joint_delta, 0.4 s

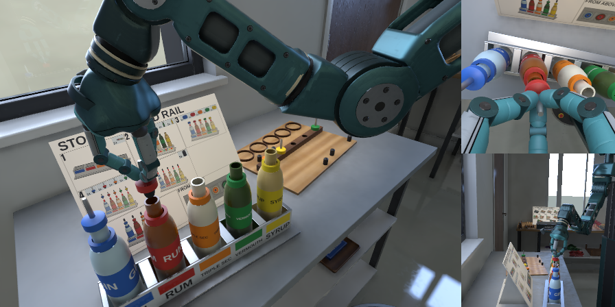R joints -30 42 84 1 -87 166, 571 266 284, 8 -11 -99, -75 -67 2, 0, tips 0 -8 151, 9 5 151, -6 4 151. Torso joints 783. Base. Camera 293 481 503, 42 -74 -52, -89 -46 -6

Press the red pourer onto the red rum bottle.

R504485511513513500536t501527481i466478466m533482471 B500500500
